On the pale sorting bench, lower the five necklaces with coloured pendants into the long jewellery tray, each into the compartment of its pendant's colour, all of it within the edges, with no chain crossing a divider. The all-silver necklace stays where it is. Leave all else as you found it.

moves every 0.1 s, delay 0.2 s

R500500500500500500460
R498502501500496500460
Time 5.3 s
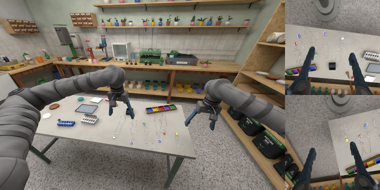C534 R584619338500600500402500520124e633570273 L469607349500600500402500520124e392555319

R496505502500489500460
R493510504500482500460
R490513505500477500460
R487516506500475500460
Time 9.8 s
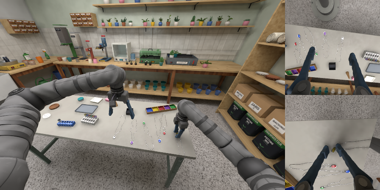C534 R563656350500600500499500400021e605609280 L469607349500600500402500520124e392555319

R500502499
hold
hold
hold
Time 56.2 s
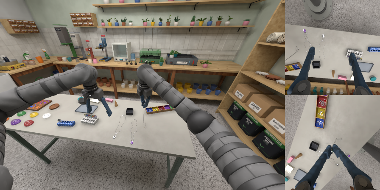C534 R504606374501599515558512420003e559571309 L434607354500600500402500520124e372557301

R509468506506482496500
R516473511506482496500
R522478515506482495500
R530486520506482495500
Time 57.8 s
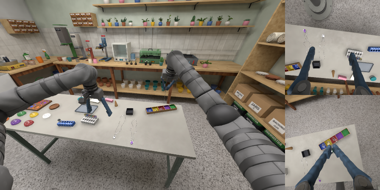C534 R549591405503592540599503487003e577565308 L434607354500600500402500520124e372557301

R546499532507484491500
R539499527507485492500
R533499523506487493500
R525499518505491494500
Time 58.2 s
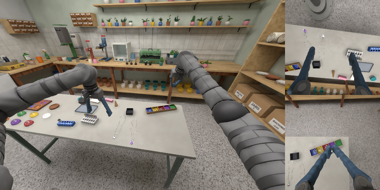C534 R565591415503589546600494505003e579560308 L434607354500600500402500520124e372557301

R519499513503494496500
R511499508
hold
R502500502
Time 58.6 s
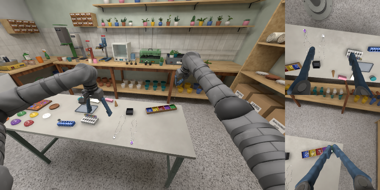C534 R573590421503586550598488515003e579557308 L434607354500600500402500520124e372557301

hold
hold
hold
hold
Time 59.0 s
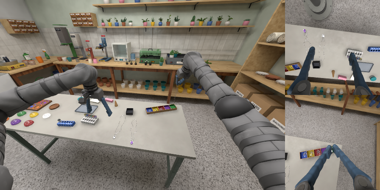C534 R574590422503586551598487516003e579557308 L434607354500600500402500520124e372557301

hold
hold
hold
hold
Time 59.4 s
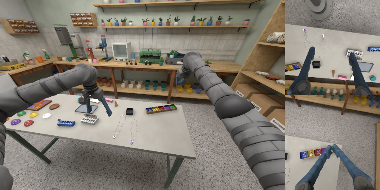C534 R574590422503586551598487516003e579557308 L434607354500600500402500520124e372557301

hold
hold
hold
hold
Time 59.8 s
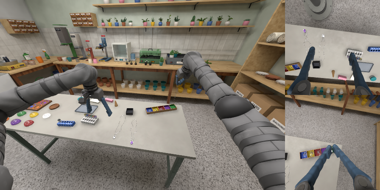C534 R574590422503586551598487516003e578557308 L434607354500600500402500520124e372557301

hold
R500509500501500500500
R499519500
R500532500502499499500
R500541500
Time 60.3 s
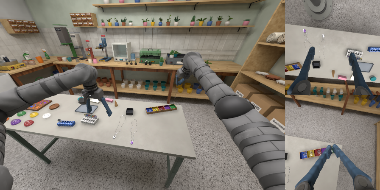C534 R574592422503586551598487516003e580559308 L434607354500600500402500520124e372557301

R500548500502500500500
R499552500502500500500
R499554500503500500500
R500555500
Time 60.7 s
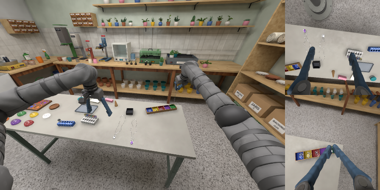C534 R574604422504585552598486516003e582567307 L434607354500600500402500520124e372557301

R500556500503500500500
R499555501503500500500
R500555501503500500500
R500555501503500500500
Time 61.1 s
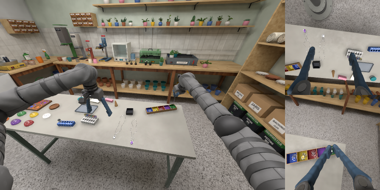C534 R574624422504583555598485515003e584580304 L434607354500600500402500520124e372557301

R500553501
R500549501502500499500
R500542501502500499500
R500536501502500499500
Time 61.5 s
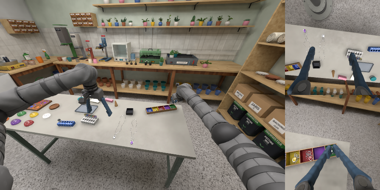C534 R574641422504582557598485515003e583587302 L434607354500600500402500520124e372557301

R500528501502500500500
R500521501
R500513501
R500508501
